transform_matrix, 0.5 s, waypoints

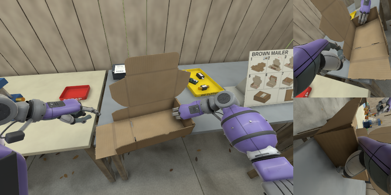R 603 -8 801, 50 33 -80, -55 83 -1, 7, tips 16 39 123, 20 59 124, 4 63 124, -13 60 121. L 353 346 900, 16 -8 -98, -89 42 -17, 0, tips 32 -78 95, 29 -110 121, 6 -41 64, -10 -37 58. Base. Head 19 42. Camera 177 27 1275, 70 24 -67, 33 -95 0
right matrix: -0.667 -0.553 0.499 0.603 -0.447 0.833 0.326 -0.008 -0.596 -0.006 -0.803 0.801; gripper: 0.007; thumb: 0.016 0.039 0.123; index: 0.020 0.059 0.124; middle: 0.004 0.063 0.124; ring: -0.013 0.060 0.121
left matrix: -0.431 -0.889 0.156 0.353 -0.902 0.424 -0.075 0.346 0.001 -0.174 -0.985 0.900; gripper: 0.000; thumb: 0.032 -0.078 0.095; index: 0.029 -0.110 0.121; middle: 0.006 -0.041 0.064; ring: -0.010 -0.037 0.058
base: 0.000 0.000 0.000
head: 0.332 0.736

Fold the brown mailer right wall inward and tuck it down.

right matrix: -0.679 -0.481 0.555 0.584 -0.372 0.877 0.305 -0.020 -0.633 0.001 -0.774 0.807; gripper: 0.000; thumb: 0.017 0.054 0.117; index: 0.021 0.051 0.121; middle: 0.004 0.061 0.123; ring: -0.012 0.058 0.120
left matrix: -0.431 -0.889 0.155 0.354 -0.902 0.424 -0.075 0.345 0.001 -0.173 -0.985 0.899; middle: 0.006 -0.040 0.064
head: 0.322 0.737
